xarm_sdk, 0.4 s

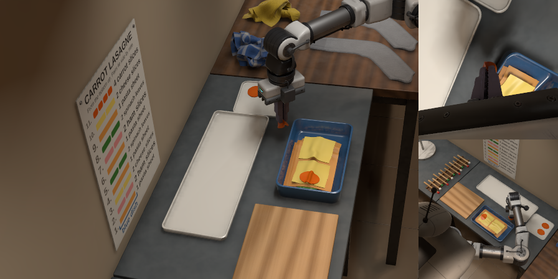R 704 -60 883, 1 0 -100, -76 -65 0, 3. Base. Camera 403 1284 1980, 27 -72 -64, -96 -28 -9
arm.set_servo_cartesian([703.7, -60.0, 882.5, -179.9, -0.4, -49.3])
arm.set_gripper_position(24)
base.move(0.0, 0.0, 0.0)

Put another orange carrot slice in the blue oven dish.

arm.set_servo_cartesian([659.3, -9.9, 882.7, -179.8, -0.6, -67.2])
arm.set_gripper_position(21)
